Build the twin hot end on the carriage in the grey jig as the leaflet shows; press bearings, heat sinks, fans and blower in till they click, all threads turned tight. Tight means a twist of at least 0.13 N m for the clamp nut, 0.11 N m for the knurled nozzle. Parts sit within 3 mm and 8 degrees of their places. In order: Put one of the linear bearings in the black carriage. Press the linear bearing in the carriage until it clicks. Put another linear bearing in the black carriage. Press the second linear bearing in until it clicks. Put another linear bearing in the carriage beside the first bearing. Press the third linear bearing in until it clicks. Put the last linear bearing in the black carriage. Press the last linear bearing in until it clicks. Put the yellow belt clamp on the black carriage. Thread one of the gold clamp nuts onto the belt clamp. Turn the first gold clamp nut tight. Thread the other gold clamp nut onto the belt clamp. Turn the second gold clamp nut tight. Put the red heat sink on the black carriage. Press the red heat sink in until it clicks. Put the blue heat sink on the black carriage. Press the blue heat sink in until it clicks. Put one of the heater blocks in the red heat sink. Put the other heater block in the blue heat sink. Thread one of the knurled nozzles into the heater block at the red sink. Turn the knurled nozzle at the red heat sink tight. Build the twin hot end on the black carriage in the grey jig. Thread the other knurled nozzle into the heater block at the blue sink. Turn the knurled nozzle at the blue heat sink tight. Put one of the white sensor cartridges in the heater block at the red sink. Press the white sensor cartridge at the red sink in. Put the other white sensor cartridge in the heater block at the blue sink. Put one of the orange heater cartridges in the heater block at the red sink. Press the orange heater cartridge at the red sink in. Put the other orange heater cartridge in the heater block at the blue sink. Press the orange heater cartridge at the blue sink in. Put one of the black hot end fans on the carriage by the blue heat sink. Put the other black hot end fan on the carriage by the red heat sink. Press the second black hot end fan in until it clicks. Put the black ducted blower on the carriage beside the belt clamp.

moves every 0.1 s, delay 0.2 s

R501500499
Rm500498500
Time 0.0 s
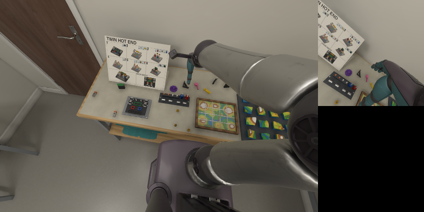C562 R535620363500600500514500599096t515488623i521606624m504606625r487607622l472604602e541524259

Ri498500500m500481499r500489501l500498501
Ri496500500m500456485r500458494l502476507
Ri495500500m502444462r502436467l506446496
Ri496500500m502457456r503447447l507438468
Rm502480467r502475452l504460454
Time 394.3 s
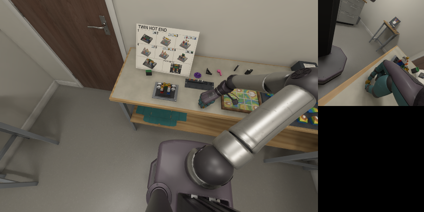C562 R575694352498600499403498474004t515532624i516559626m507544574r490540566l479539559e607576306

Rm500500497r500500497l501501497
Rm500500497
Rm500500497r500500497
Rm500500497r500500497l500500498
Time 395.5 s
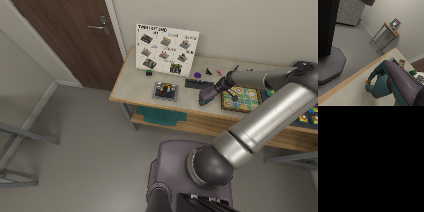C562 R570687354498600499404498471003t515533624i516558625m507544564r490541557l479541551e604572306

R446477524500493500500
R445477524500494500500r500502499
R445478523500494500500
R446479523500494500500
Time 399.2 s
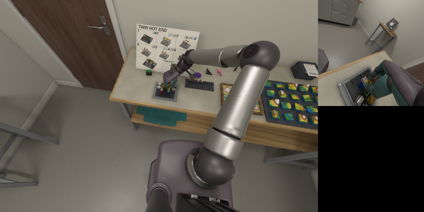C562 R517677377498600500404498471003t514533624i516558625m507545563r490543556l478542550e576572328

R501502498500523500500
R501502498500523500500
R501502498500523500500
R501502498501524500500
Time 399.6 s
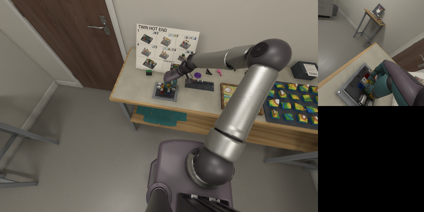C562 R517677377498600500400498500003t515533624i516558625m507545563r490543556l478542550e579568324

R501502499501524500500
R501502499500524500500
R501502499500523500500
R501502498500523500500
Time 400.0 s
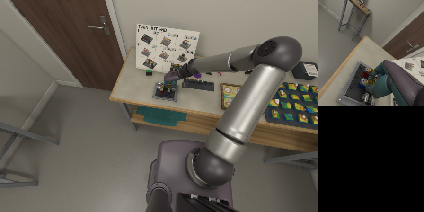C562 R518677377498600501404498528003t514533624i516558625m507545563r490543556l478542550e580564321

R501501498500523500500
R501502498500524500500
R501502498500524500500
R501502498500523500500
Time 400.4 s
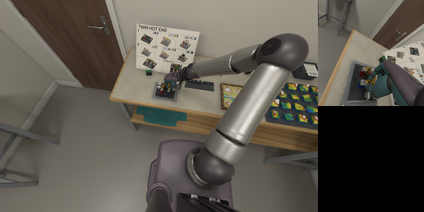C562 R518677377499600501416498554003t515534624i516558625m507545563r490543556l478542550e579560318

R501502498500523500500t504516495i503486495
R501501498500519500500
R501501498501512500500
R500502498
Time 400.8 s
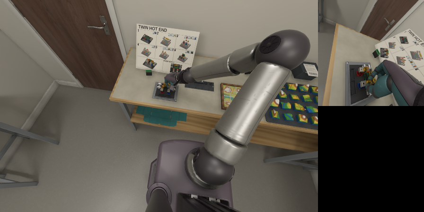C562 R518677377499600502434498576003t515534624i516558625m507545563r490543556l478542550e576557317

hold
hold
R500499499
hold
hold
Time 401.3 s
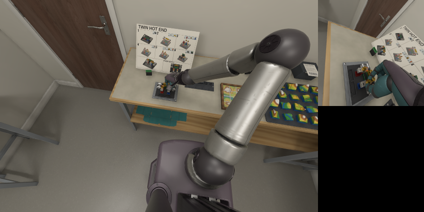C562 R518677378499600503440497580003t515534624i517558625m507545563r490543556l478542550e575557317

hold
R500499499
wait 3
Rt504516495
Rt502508498i500493498
Rt500499500i500501500
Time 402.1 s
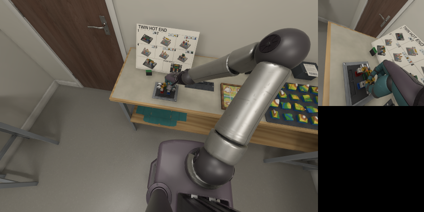C562 R518677377499600503440497580003t515534624i517558625m507545563r490543556l478542550e575556316

Rt500498500i500502500
Rt500497500i500503500
hold
hold
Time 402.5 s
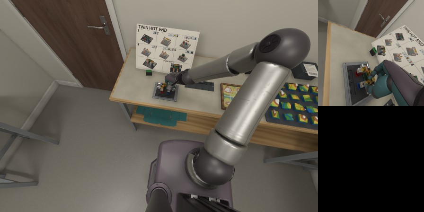C562 R518677377499600503440497580007t515531624i517560625m507545563r490543556l478542550e575556316

Ri500502500m500499503r500499502l500499501
Ri499502500m500499507r500496503l501498505
Rm499498507r500499505l500499504
Rt499499500i498501500m499499507r500499504l501498504
R501500498500495500500m499500505r500500506l500499504
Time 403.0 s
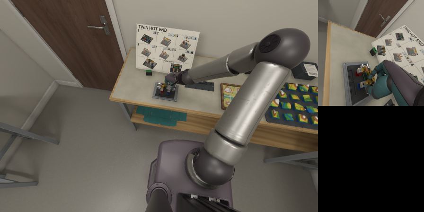C562 R518677377499600503440497580009t516530624i517563625m507544567r490541558l478540553e575556316

R501501498500487500500m500500502r500499505l501499504
R501502498500480500500m500501502r500500504l500500504
R501501498500477501500r500500502l500500502
R501499498500477501500l500500501
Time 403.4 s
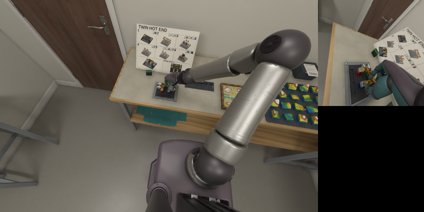C562 R518677377499600502433498574009t515529624i515564625m506543573r490540564l479539558e576557317

R501498498500477501500m500500501
R500498499500477500500
R500498499500476500500
R500498499500476500500
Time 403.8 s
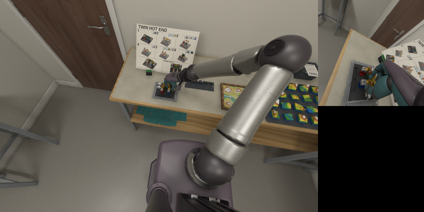C562 R518677377498600502414497552010t515529624i515564625m506544574r490540566l478539560e581561317

R501498499500477501500
R501499499500482501500
hold
hold
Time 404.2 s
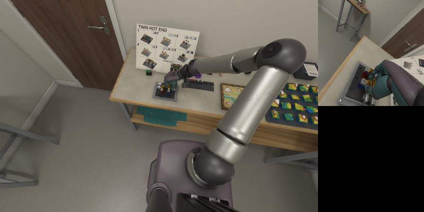C562 R518677377497600501403497525010t515529624i515564625m506544574r490540566l478539560e583565319

hold
R500499499500500500500
hold
R500499500
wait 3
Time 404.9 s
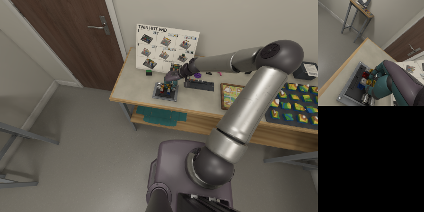C562 R518677377496600501402496519010t515529624i515564625m506544574r490540566l478539560e583566320

Rt500504500i500495500
hold
Rt500504500i501495500
Rt500504500i500496500
Rt501503499i501495498m500500499
Rt501505499i501493498m500500497r500500497l501500498
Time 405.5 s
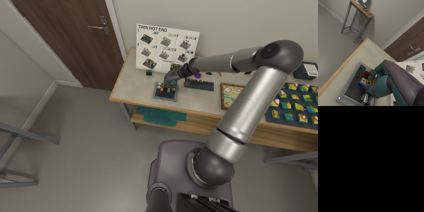C562 R518677377496600501402496519005t515532624i516560626m506544574r490540566l478539560e583566320

Rt501505498
Rt501507498i501493498m500500497r500500497l501500497
Rm500500497r500500497l500500497
Rm500500497r500500497
hold
Rm500500497r500501498l500501498
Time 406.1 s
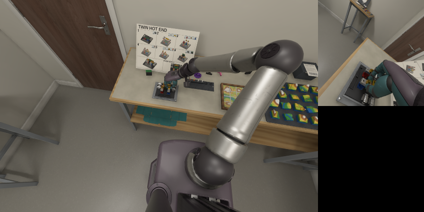C562 R518677377496600501402496519004t515533624i516559626m506544571r490540562l479539556e583566320

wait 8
Rt500502499i500498499m500500501r500500501l500500501
Rt500496500i500504500m500500502r500500502l500500502
Rt499495500i502504500m500500503r500500503
Rt495497500i506503500m500500503r500500503l500499502
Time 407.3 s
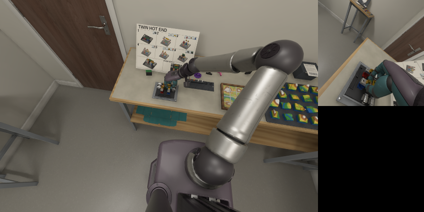C562 R518677377496600501402496519004t515532624i516560626m506544567r490541560l478540554e583566320

Rt490501500i510499500m500500503l501499502
Rt488506500i511495500r500500502
Rt492507500i507494500m500500502l501500502
Rt498507500i501493500r500500502
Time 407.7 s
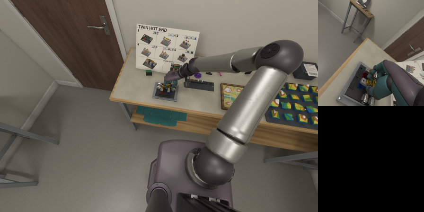C562 R518677377496600501402496519009t510529624i521563626m507544571r490541563l478539556e583566320

Rt504508500i496492499
Rt506508499i495492498m500500501
Rt506504500i496495499
Rt506503499l500500501
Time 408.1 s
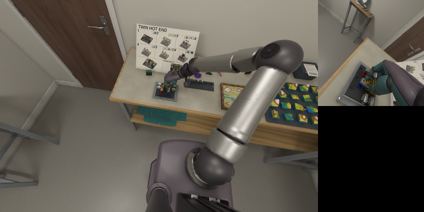C562 R518677377496600501402496519000t504538624i526554626m506544572r490541565l479539558e583566320

Rt507503499i497497498
Rt507503499i496497498m500500501
Rt508503499i496497498r500500501
Rt509504499i496496498
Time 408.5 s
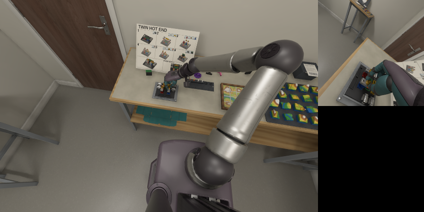C562 R518677377496600501402496519000t506537624i524555626m506544573r490541565l479539559e583566320

R500499499t509505498i496495498
Ri496494498
Rt507506498i498494498
Rt503499500i498501500
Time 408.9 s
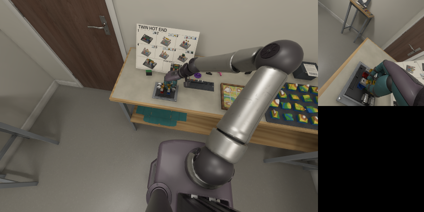C562 R518677377496600501402496519003t512534624i518558626m506544574r490541566l479539559e583566320

Rt502496500i499504500
Rt501495500i499505500
Rt497497500i503503500
Rt491500500i508500500
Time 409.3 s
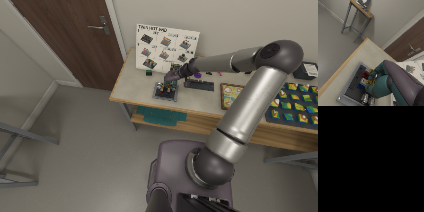C562 R518677377496600501402496519007t515531624i515561626m506544574r490541566l479539559e583566320

Rt488504500i512496500
Rt489507500i511494500
Rt495507499i505493499
Rt502508499i499493498
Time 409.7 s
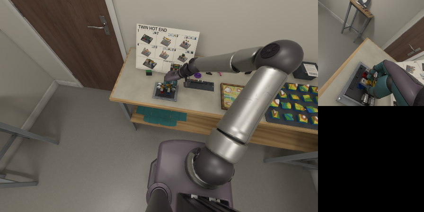C562 R518677377496600501402496519007t506531625i525561626m506544574r490541566l479539559e583566320

Rt506508499i495492498
Rt507505500
Ri497496499
Rt506503500i497497499
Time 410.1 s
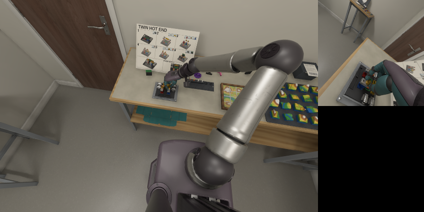C562 R518677377496600501402496519000t504538624i526554625m506544574r490541566l479539559e583566320

Rt507503499i496497498
Rt508503499i496497498
Rt509503498i495497498
Rt509504498i495496498
Rt509505498
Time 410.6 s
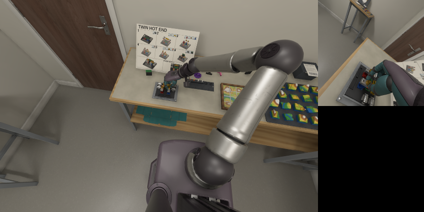C562 R518677377496600501402496519000t507536624i522556625m506544574r490541566l479539559e583566321

Rt508506498i498494498
Rt504500500i498501500
Rt503497500i498503500
Rt502496500i499505500
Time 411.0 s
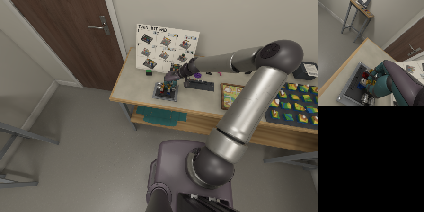C562 R518677377496600501402496519003t513533624i517558626m506544574r490541566l479539559e583566320

Rt499496500i501504500
Rt493499500i506502500
Rt488503500i510498500
Rt487506500i511494500
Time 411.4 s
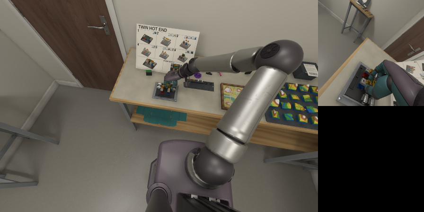C562 R518677377496600501402496519009t516529624i516562626m507544574r490541566l479539559e583566320

Rt492507500i507493500
Rt499507500i501493499
Rt506508499i497492498
Rt507508499i495492498
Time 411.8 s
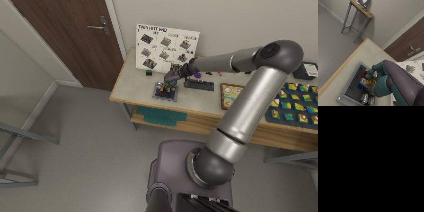C562 R518677377496600501402496519003t502533624i528558626m506544574r490541566l479539559e583566320

Rt507504500i497496499
Ri497497499
Rt507503499i497497498
Rt507503499i496497499
